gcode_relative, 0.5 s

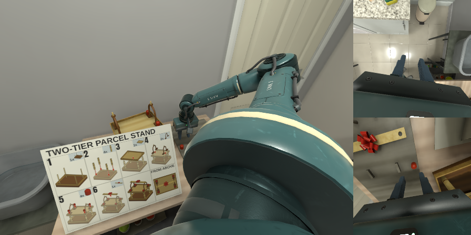R 325 -513 928, 10 -8 -99, 60 80 0, 37. L 456 456 1165, 20 18 -96, 65 -76 -1, 34. Base. Head -56 36. Camera 78 -73 1412, 45 -67 -59, -83 -55 0

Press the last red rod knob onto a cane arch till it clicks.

T1 G91 G1 X1.8 Y5.7 Z-30.2 A0.0 B0.1 C0.5 S36.6
